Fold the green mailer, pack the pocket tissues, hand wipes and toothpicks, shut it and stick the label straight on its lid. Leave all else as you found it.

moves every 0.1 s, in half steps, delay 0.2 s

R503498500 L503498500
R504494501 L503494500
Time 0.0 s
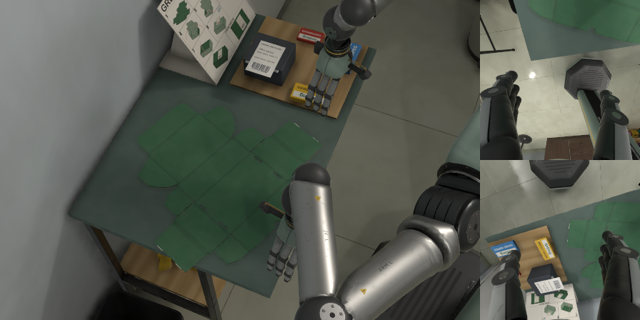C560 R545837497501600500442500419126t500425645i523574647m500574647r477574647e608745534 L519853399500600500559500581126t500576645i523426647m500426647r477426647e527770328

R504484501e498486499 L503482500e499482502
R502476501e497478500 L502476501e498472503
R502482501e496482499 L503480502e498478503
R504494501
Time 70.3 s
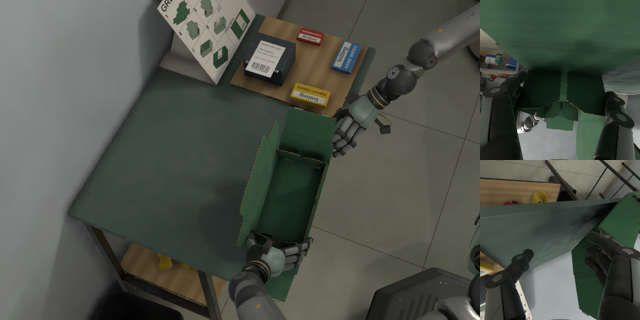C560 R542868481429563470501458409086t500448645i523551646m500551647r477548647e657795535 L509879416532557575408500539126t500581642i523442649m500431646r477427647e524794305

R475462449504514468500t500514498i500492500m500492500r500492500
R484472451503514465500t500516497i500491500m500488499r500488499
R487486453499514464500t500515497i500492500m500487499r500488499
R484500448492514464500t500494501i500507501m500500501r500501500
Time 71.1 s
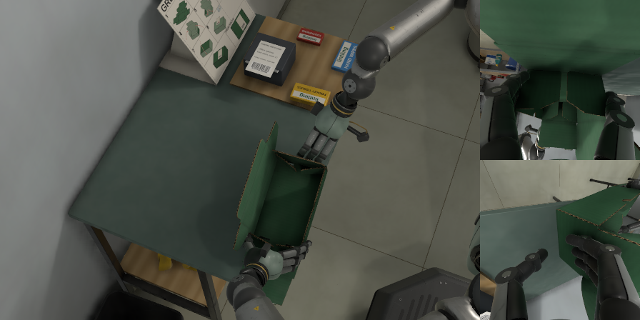C560 R531860465459588475471461412041t500468644i523518644m500527645r477532646e618786530 L507879414532558575408501539126t500582641i523444649m500430646r477426646e524794305

Ri500529503m500516502
Ri500531502m500517501r500505500
Ri500533501m500518501r500505500
Ri500535500m500518501
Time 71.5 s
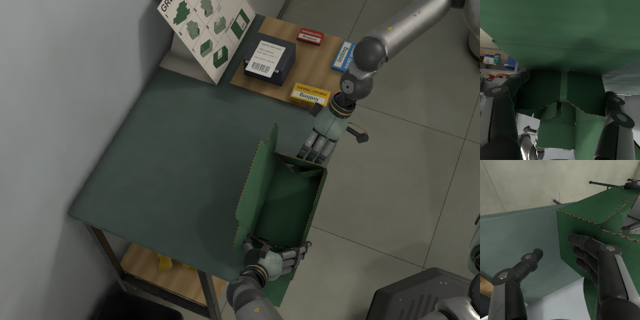C560 R531860465460588475470461413048t500463645i523521646m500529646r477534646e617786530 L507879413531557576407500538126t500581642i523444649m500430647r477424646e524794304

Ri500537499m500518502
Ri500538498m500518502
Ri500539498m500518502r500502501
Ri500539497m500518502r500501501
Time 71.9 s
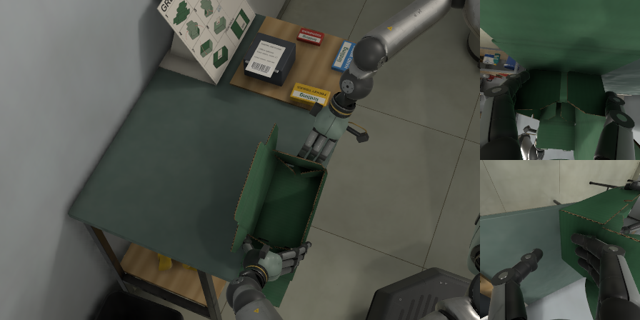C560 R532860465460588475470461413052t500463645i523526646m500533645r477537646e617786530 L507879413531557576407500538126t500581642i523444649m500430647r477423645e525794304

Ri500540496m500519501r500499500
R494510481i500541496r500498500
R506508495i500541496
R515506506i500540497r500498500
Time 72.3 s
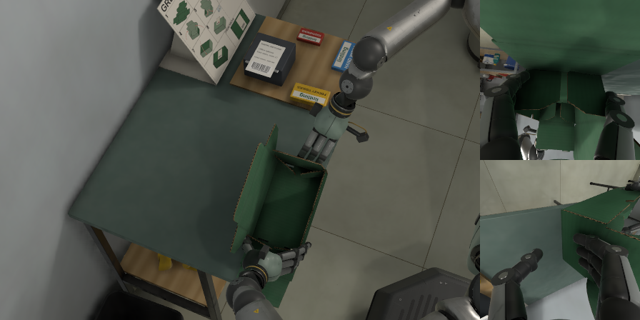C560 R532861465460588475470462413054t500463645i523530645m500535646r477539647e617786530 L507879413531557576407500537126t500582641i523443649m500430646r477423645e525794304

R519502514m500513501
R518502516497504500500m500507501
R514504515488504503500i500525497m500501501
R509510514480502507500i500520498m500492500
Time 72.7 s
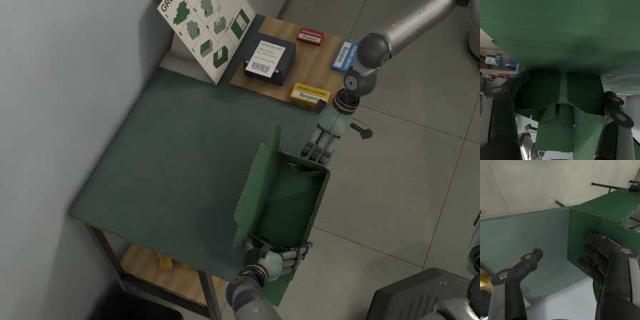C560 R535861468461589475470462412068t500462645i523546646m500548647r477536647e622786531 L508879414532557576408500539126t500580642i523443649m500429646r477422645e524794305

R508512516478502509500i500516498m500487499 Lt500478508m500514504r500516506
R510516517477502511500i500510499m500487499
R510518517476500509500i500503500
R511520518474500508500i500497501
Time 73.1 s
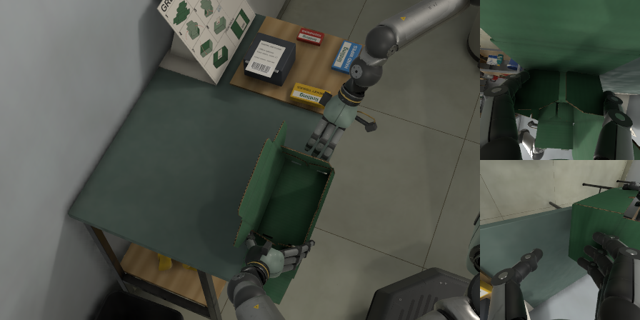C560 R537862472457583465471451418065t500462645i523560645m500545648r477536647e633789534 L509879415533557575409500541126t500579643i523443649m500428646r477422645e524794306

R510520517473502510500i500492502
R508522513474502511500i500489502
R506520512474500511500i500487502
R506518509478500509500i500486501
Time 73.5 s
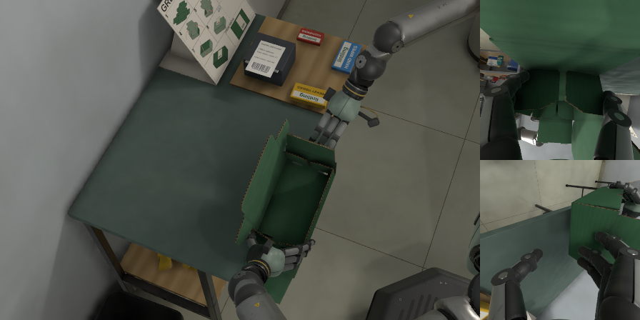C560 R539866476452572450474434429057t500462645i523561646m500537647r477536647e644794536 L509879416533558575409499541126t500579643i523443649m500428646r477422645e524794306

Ri500482500
hold
hold
Ri500497499
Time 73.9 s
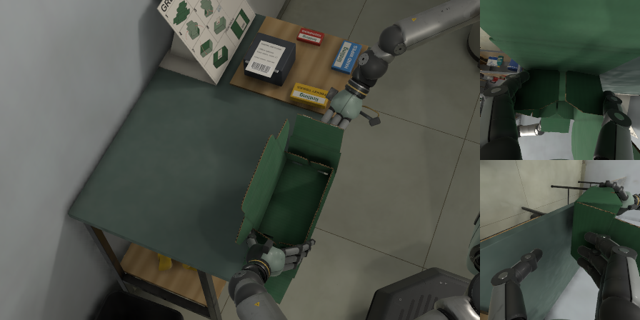C560 R540869478448562441478423439057t500462645i523544648m500537647r477536647e648798535 L509879416533558574409499541126t500579643i523443649m500428646r477422645e524793306

Lt500480507i500501500m500515504
Ri500499500
R502488507t500504500i500496500m500496500r500496500
R503472520t500505500i500495500m500495500r500495500
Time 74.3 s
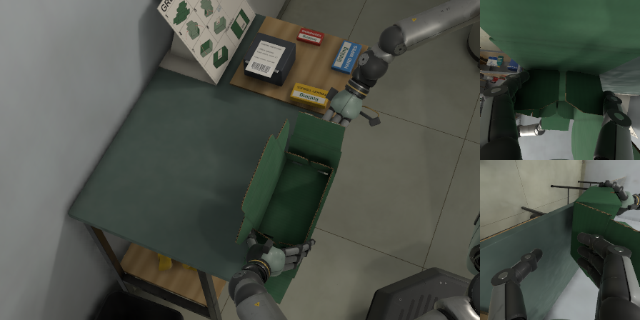C560 R540869478448562441478424439057t500462645i523536647m500537647r477536647e648798535 L509879416533558574409499541126t500579643i523443649m500428646r477422645e524793306

R507472530499500502500m500495500r500495500 L504500501497500500500
R514486535496500502500i500498500m500498500r500498500 L505500504490500503500
R518504536494500501500t500508499i500495499m500495499r500496499 L506500505485500507500
R520514537496500502500t500501500i500499500m500498500r500499500 L505500506484500508500
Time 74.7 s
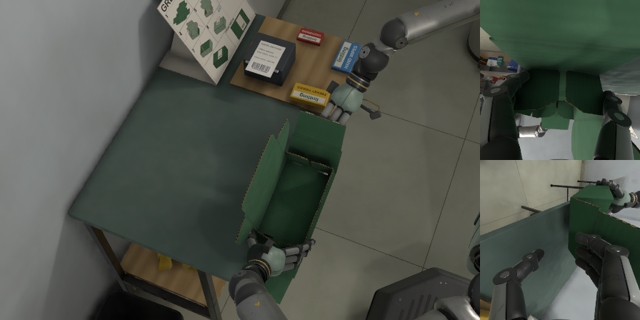C560 R540865482447561441478423440050t500466645i523532647m500533647r477532647e651796536 L509879416532559574409499541126t500579643i523443649m500428646r477422645e523793306

R518522536t500506499i500497499m500496499r500496499 L504500505482500507500
R516530532t500498500i500501500m500501500r500501500 L504500505482500507500
R514534528m500501500r500501500e497502500 L505502506482500507500
R512536521 L504502505482500507500t500482506i500502500m500515503
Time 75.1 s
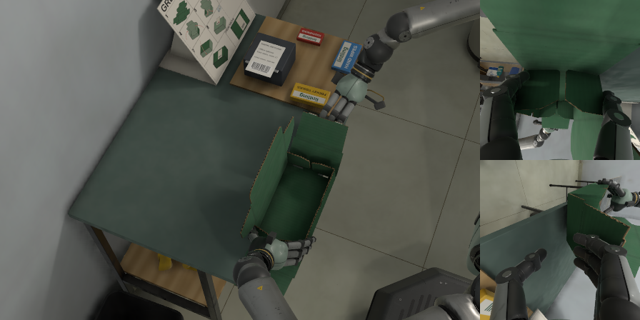C560 R544868490447559439479421442042t500470644i523529646m500530647r477530646e655796535 L510879417529570566409499541126t500578644i523443649m500429646r477424645e522788310

R508524513500500500500 L503504502485500507500
R504510505 L503506500489500504500
L502508497493500502500
Lt500483506i500500501
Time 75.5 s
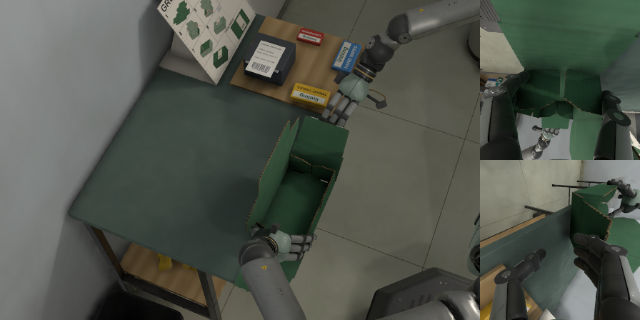C560 R546875495447559439479421442044t500468644i523530646m500530646r477530646e655797535 L510879419524579556409499541126t500577644i523444649m500430646r477425646e520784315

hold
hold
R501496496501500498500i500501500m500501500r500501500
R496484485508502496500t500496500i500505500m500505500r500504500
R492468474518504493500t500494500i500506500m500506500r500505500
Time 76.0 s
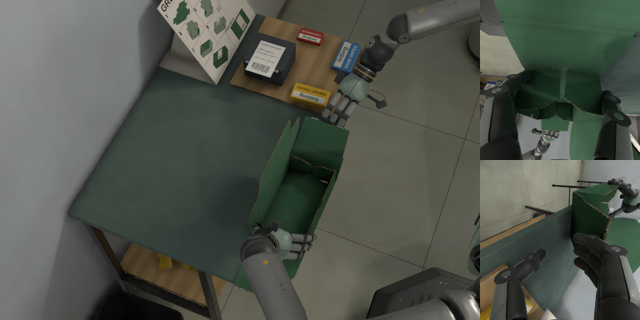C560 R546875495447559439479421442045t500468644i523530646m500530647r477530646e655797535 L511879419524581554409500541126t500578644i523444650m500430646r477425646e520783316

R488462466523502492500
R485462464524500491500r500503500
R481466461526500489500i500503500
R481468459527500490500i500502501
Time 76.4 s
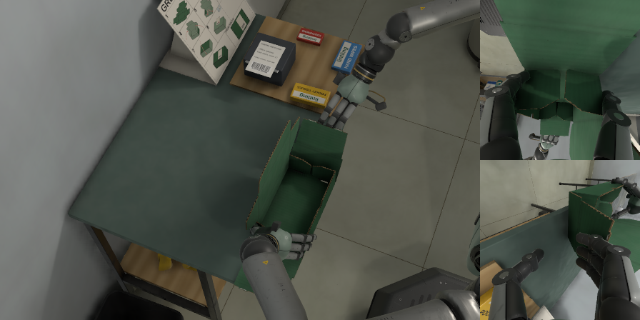C560 R545870491449567447475429434053t500464644i523534646m500535646r477534646e654795536 L511879419524581554409499541126t500578644i523444650m500430646r477425646e520783316

R482472457527500490500i500502501
R478476452526500489500i500504501 Lt500484506m500515504
R475480447526500489500e410474491 L503506502
R473486445524500491500i500504500
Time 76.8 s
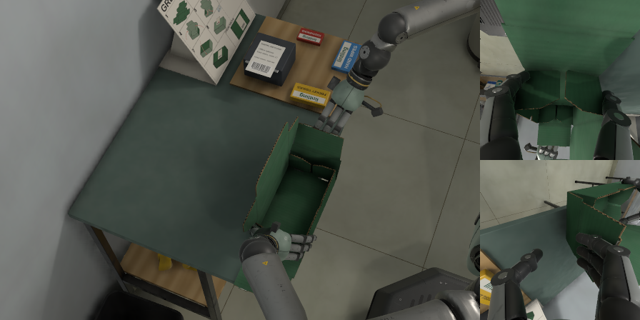C560 R541864483454580461471445422054t500462644i523533646m500534646r477535646e645791536 L510879418524581554409500540126t500578644i523444650m500430646r477424645e520783316

R478488449518500493500i500504500m500503500
R481490451512500494500r500503500
R482500457m500501500r500501500 Lt500484504i500501499m500503500
R484506461503500500500i500501500 Lr500503500
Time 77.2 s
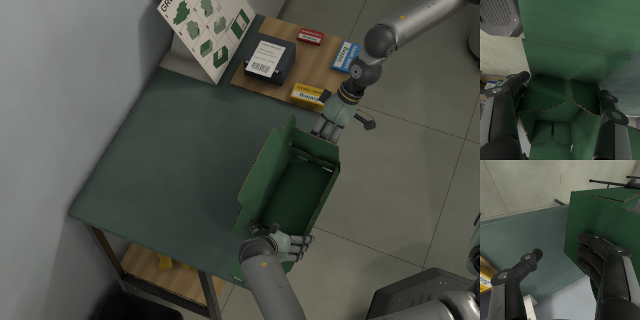C560 R536861473459587474468459415056t500462644i523536647m500536646r477535646e628787533 L510880418524581554409500540112t500570647i523444650m500440649r477432649e520784316

R493506475i500499500 Lt500490501i500500499m500500499
Ri500498500 Lt500493500i500499500r500503500
R501500498 Lt500513494i500488498m500489497r500495497
Rm500499500
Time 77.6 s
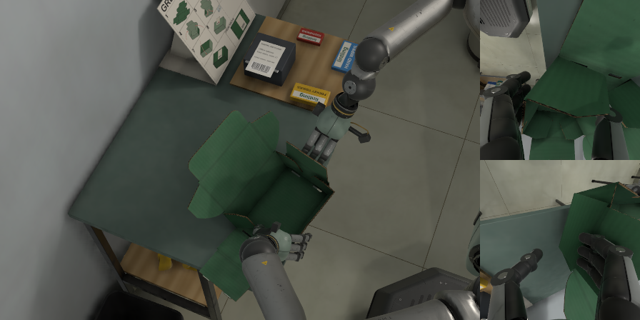C560 R533862466460589477467462413057t500462644i523538647m500537646r477535646e618787530 L510880418524581554409500541094t500556651i523445649m500444649r477438650e520784317

Lm500491498
hold
hold
hold
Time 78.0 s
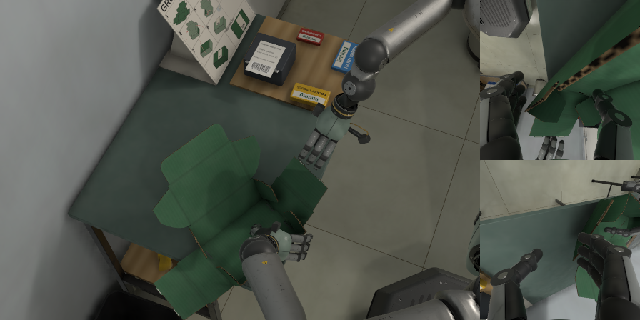C560 R533862466460589477467462413056t500462644i523537647m500536646r477536646e618787530 L510880418524581554409500541114t500566646i523434647m500434647r477434648e520783317

R515484486492512504500t500502500i500498499m500498500r500498500 L510490490
R527470473484524508500t500505500i500494499m500495500r500495500 L517478483
R533466465482528511500t500509501i500491500m500491500r500491500 L515446486
R531470465481528513500t500511500i500489500m500489500r500489500 L509416492
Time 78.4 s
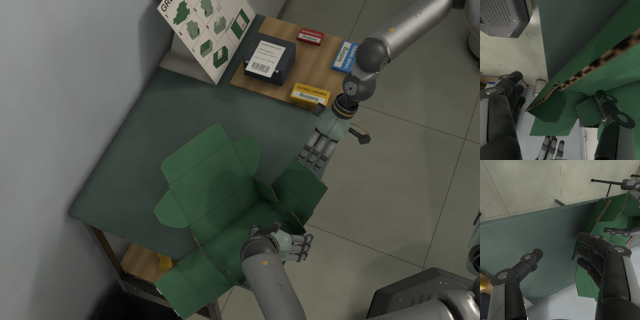C560 R534861465458588476464460416056t500462644i523536647m500536646r477536646e620787531 L511880418524581554409500541117t500568645i523433647m500434647r477433647e520783316

R513484475481528513500t500502500i500499500m500499500r500499500 L504400495
R495500484480528510500t500506499i500497500m500497500r500497500 L502408497
R486508485480526510500t500502500i500498500m500498500 L501446498e506468495
R485510484482526511500t500504500i500495500m500495500r500495500 L502480501e500488503
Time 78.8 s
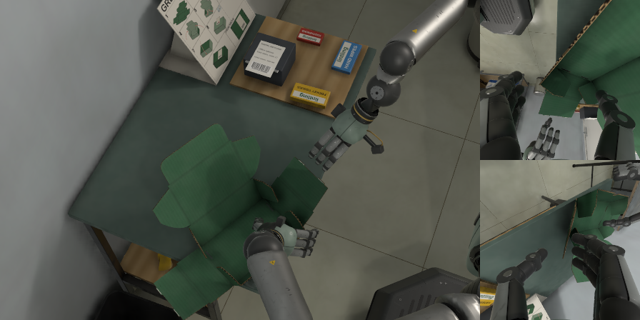C560 R539855458446580474452445431038t500471645i523527646m500527646r477527646e627789533 L513863415523581554409499540117t500569645i523433647m500434647r477433647e523776309

R481520481486520509500t500501500i500499500m500499500r500499500 Le498498506
R477528478491514506500t500507498i500497499m500497499r500497499
R472538474495508504500t500502500i500499500m500499500r500499500
R470542470t500503500i500498500m500498500r500498500
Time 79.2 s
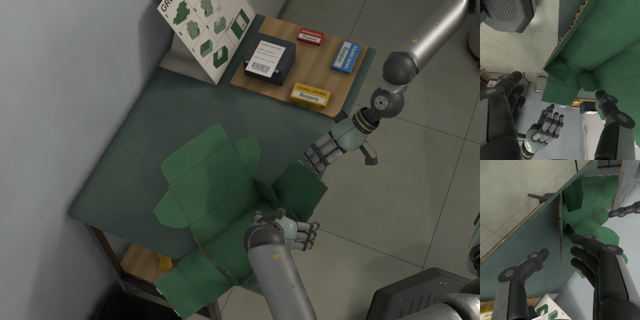C560 R535858455436573475445434449033t500474644i523524646m500524646r477524646e627795533 L513857415524581554409500541117t500569645i523433647m500434647r477433647e524772308

R481526481t500498502i500500501m500500501r500500501
R495508494t500501500m500499500
Rt500499500
Rt500501500i500498500m500498500r500498500
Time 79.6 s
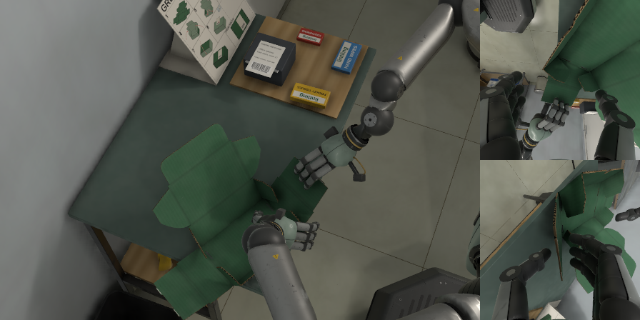C560 R529866450434571475444432453029t500476644i523523646m500523646r477523646e620801530 L513857415524581554409500541117t500569645i523433647m500434647r477433647e524772309

Rt500504500i500495500m500495500r500495500
Ri500495500r500495500
Rt500504500i500495500m500495500r500495500
Rt500504500i500495500m500495500r500495500
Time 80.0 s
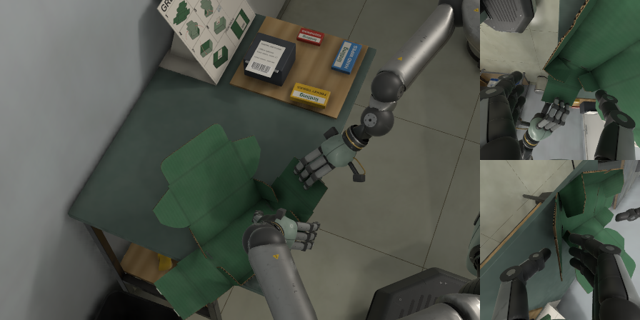C560 R529866450434571475444432453027t500477645i523522647m500521647r477522647e620801530 L513857415524581554409500541117t500569645i523433647m500434647r477433647e524772309

Rt500504500i500495500m500495500r500495500
Rt500504500i500495500m500495500r500495500
Rt500504500i500494500m500495500r500494500
Rt500504500i500494500m500495500r500494500
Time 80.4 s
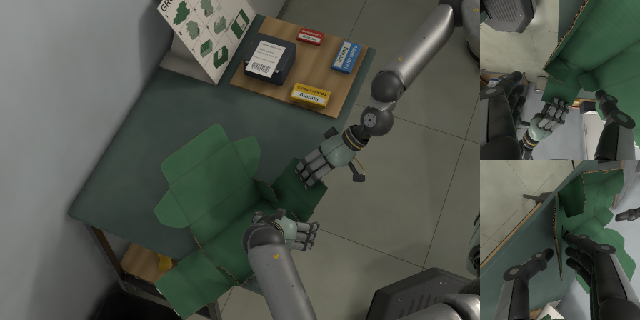C560 R529866450434571475444432453017t500481645i523516647m500515647r477516647e620801530 L513857415524581554409500541117t500569645i523433647m500434647r477433647e524772309

Rt500504501i500494500m500495500r500494500
Rt500504501i500494500m500495500r500494500
Rt500504500i500494500m500495500r500494500
Rt500506500m500495500
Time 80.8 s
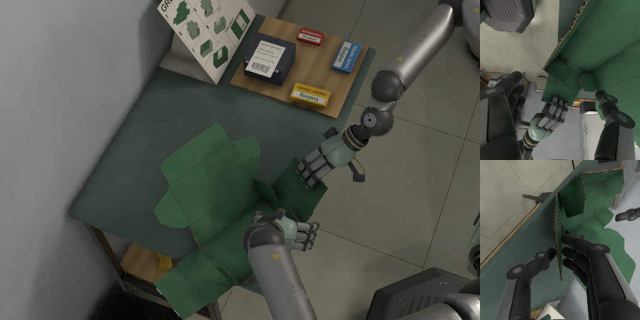C560 R529866450434571475444432453007t500486645i523510647m500510647r477510647e620801530 L513857415524581554409500541117t500569645i523433647m500434647r477433647e524772309

Rt500502499i500499499m500500499r500499499
Rt500506497i500497498m500498498r500497498
Rt500510495i500495497m500496498r500495497
Rt500513494i500493497m500494498r500493497
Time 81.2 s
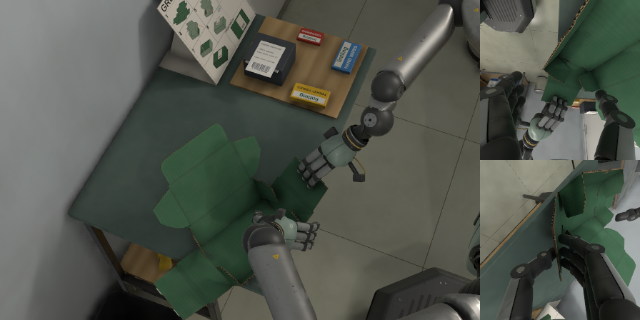C560 R529866450434571475444432453001t500488646i523506647m500506647r477506647e620801530 L513857415524581554409500541117t500569645i523433647m500434647r477433647e524772309

Rm500494498
Ri500493497r500493497
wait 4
R504498501
hold
hold
hold
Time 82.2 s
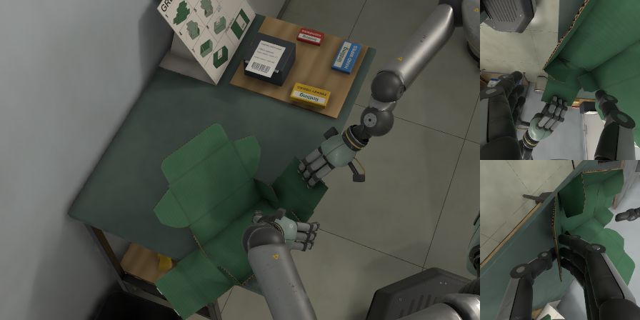C560 R529866450434571475444432453000t500489645i523505646m500506646r477505646e621801530 L513857415524581554409500541117t500569645i523433647m500434647r477433647e524772309

R507498510500496500500e512490507 L500502483506494499500t500503500i500497500m500496500r500496500
R512498524500492500500 L499504467510488497500t500507500i500493500m500493500r500493500
R517498537500486500500 L501506458514486495500t500508499i500490498m500490498r500490498
R522498548500482500500 L501506458514488495500t500510497i500490496m500490496r500490496
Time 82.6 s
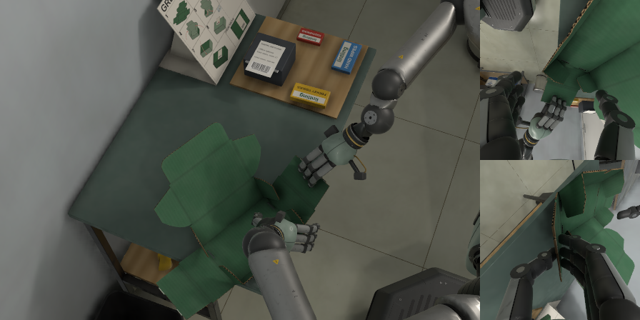C560 R530866452435571474445432452000t500489645i523505646m500506646r477505646e622801530 L513857413523579556408499538121t500570645i523431647m500431647r477431647e524773306

R524498555500480500500 L498506462512488497500t500511494i500490494m500489494r500490494
R523498559500478500500 L499506464512486497500t500513493i500489493m500489493r500489493
R523500559500478500500 L500506463512486497500t500513491i500488492m500488492r500488492
R522500558500476500500 L500506460512486497500t500513490i500487491m500488491r500487491
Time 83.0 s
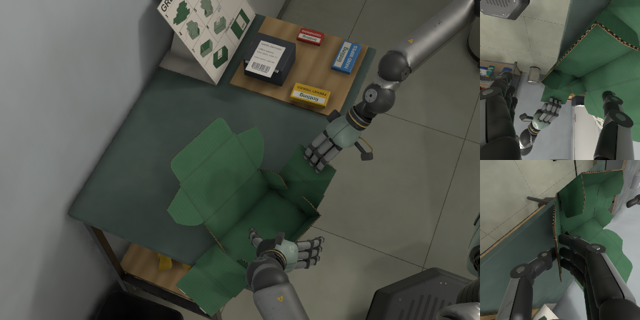C560 R534865462439571466452432444000t500489645i523505646m500506646r477505646e634798534 L512859405519573566404499529126t500581642i523420643m500419642r477419643e531779293

R521498553500476500500 L498506462512488497500t500513489i500487491m500487491r500487491
R519498551500478500500 L499506464512488497500t500513489i500487492m500487492r500487492
R517498545498482499500 L501504478
R513498537498484499500 L500500493501498498500r500496497
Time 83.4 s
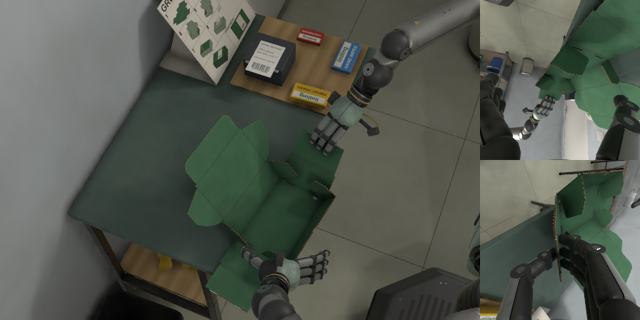C560 R538865474445571456463432437000t500489645i523506647m500505646r477505646e645796535 L511860397514566574402499519126t500595631i523405633m500405633r477404633e539784282

R509500529500488500500
R506500522500492500500e497492500
R504498511500496500500
hold
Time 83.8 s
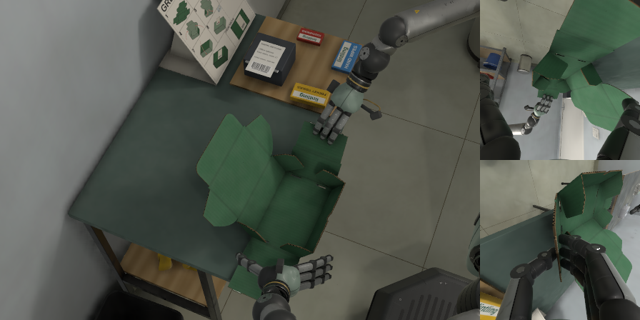C560 R541866482450571450470432434000t500489645i523506647m500505646r477505646e648795536 L511860395513565575401500517126t500602625i523397629m500397629r477398629e541785279

hold
hold
R500498500500496500500t500515493i500491496m500493497r500492497
R499498502500494500500t500514493i500492496
Rt500505498i500497499m500498499r500498499
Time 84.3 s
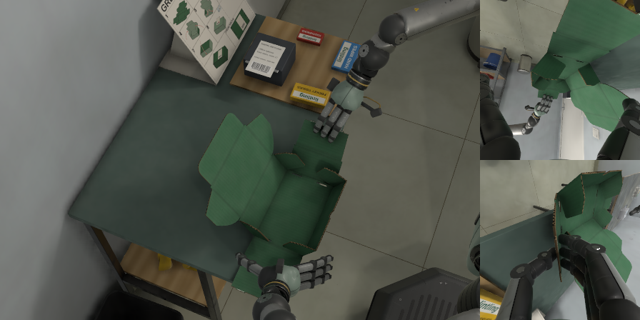C560 R541865483451571449471432433000t500489645i523505646m500505646r477505646e648794536 L511860395513565575401500517126t500602625i523397629m500397629r477398629e541784280

Rt500499500i500501500m500501500r500501500
Rr500501500
Rt500499500i500501500m500501500r500501500
Rt500499500i500501500m500501500r500501500
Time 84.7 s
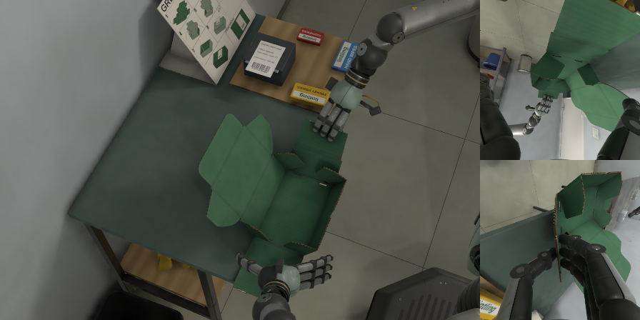C560 R541865483452571448472431433000t500488645i523507647m500506646r477506647e648794536 L511860395513565575401500517126t500602625i523397629m500397629r477398629e541784280

Rt500497500i500503500m500503500r500504500
Rt500493500i500508500m500508500r500509500
Rt500490500i500511500m500511500r500512500
Rt500491500i500511500m500511500r500511500
hold
Rt500498500
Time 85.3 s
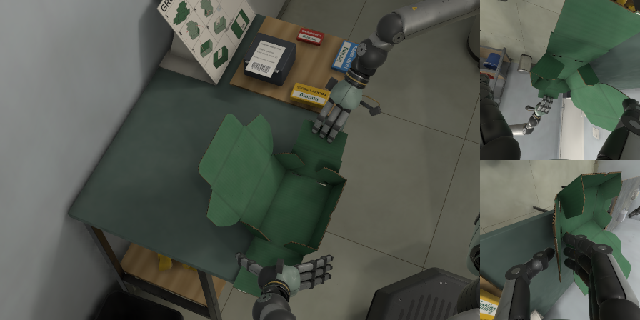C560 R541865483452571448472432433016t500481645i523515647m500515646r477515647e648794536 L511860395513565575401500517126t500602625i523397629m500397629r477398629e541784280

Rm500502500
hold
R504496501
R509484512
R513470522500502500500
R517462527500504500500
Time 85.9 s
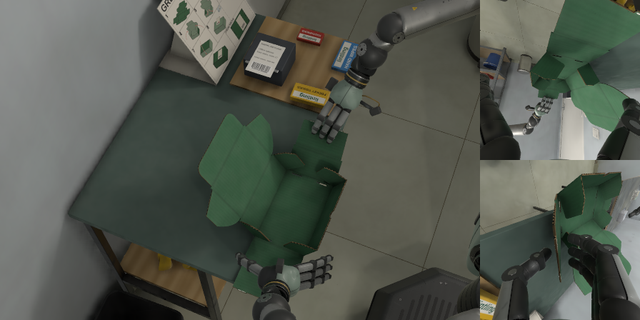C560 R541865483452571448472432433026t500477645i523521647m500521646r477521647e648794536 L511860395513565575401500517126t500602625i523397629m500397629r477398629e541784280

R514460525503504500500t500499500i500502500m500502500r500502500 L504502498
R499462502513500492500t500495500i500505500m500505500r500505500 L504522495503494500500
R485464474525498483500t500492500i500508500m500508500r500508500 L503544492506490499500
R473472453530498480500t500489500i500511500m500511500r500511500 L502554494506490499500
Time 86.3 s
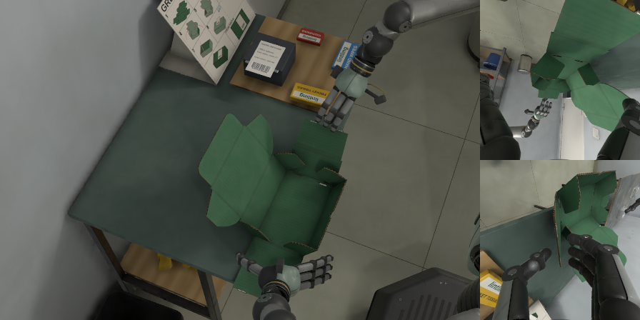C560 R543858489451571449471432433026t500477645i523521647m500521646r477521647e653791536 L511860395513565575401500517126t500602625i523397629m500397629r477398629e541784280

R468480442533498479500t500490500i500509500m500509500r500509500e382462488 L504556498504492501500
R465496432533498479500m500506500r500506500 L506552509
R461506424533498479500 L508544516e475512527
R457510416531498478500 L508526513
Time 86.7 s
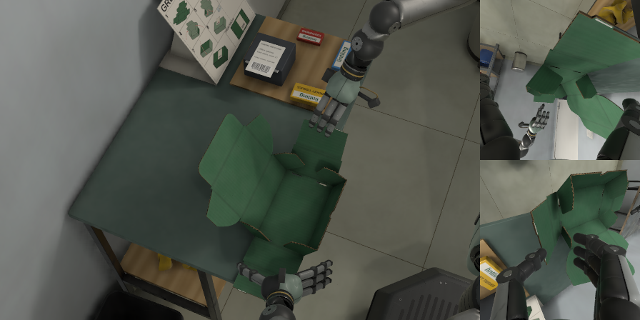C560 R539853480462586465464451420046t500468645i523531647m500531646r477531647e635785535 L511871394508562578401500510126t500602625i523397629m500397629r477398629e541789279

R457514416530498480500e345448413 L504508505
R457526414527498483500e359442398
R457538421522498487500e380460394
R458550422518498489500e392492390
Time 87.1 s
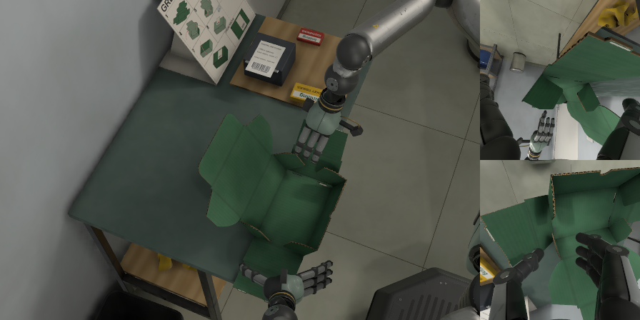C560 R530856464477596485460477411052t500464645i523533647m500534646r477533647e602776521 L512878397508562578400500510126t500602625i523397629m500397629r477398629e538791283

R459556430516498492500e409498391
R474576454509498494500e438518419
R488588479503500500500
R500582493
